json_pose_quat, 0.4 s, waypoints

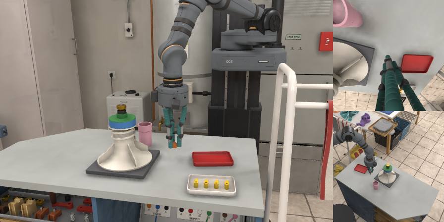R 476 -190 56, -1 0 -100, -87 50 1, 19. Camera 1385 13 436, -93 -23 -28, -24 97 -2
{"arm": {"position": [0.476, -0.190, 0.056], "rotation": [0.003, 0.502, -0.865, -0.002], "gripper": 0.019}}

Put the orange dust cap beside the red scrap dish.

{"arm": {"position": [0.475, -0.189, 0.015], "rotation": [0.002, 0.503, -0.864, 0.005], "gripper": 0.011}}
